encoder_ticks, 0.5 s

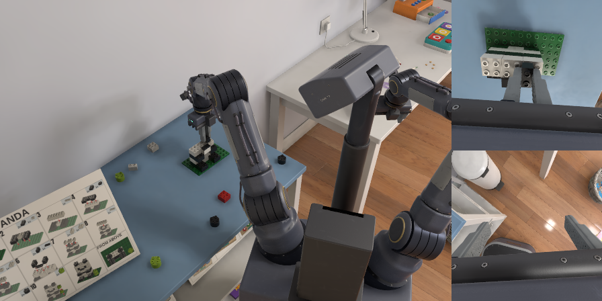R joints -11 21 16 96 -32 53 20, 509 -82 219, 37 13 -92, 33 -95 -1, 110. L joints 18 20 -25 89 -8 60 25, 387 508 108, 0 0 -100, 89 -46 0, 14. Torso joints 413. Base. Camera -766 27 1193, 69 24 -68, 30 -95 -3
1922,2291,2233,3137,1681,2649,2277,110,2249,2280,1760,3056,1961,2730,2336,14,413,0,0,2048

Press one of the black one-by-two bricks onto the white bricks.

1922,2291,2233,3136,1681,2649,2277,110,2253,2288,1761,3056,1965,2722,2334,0,413,0,0,2048
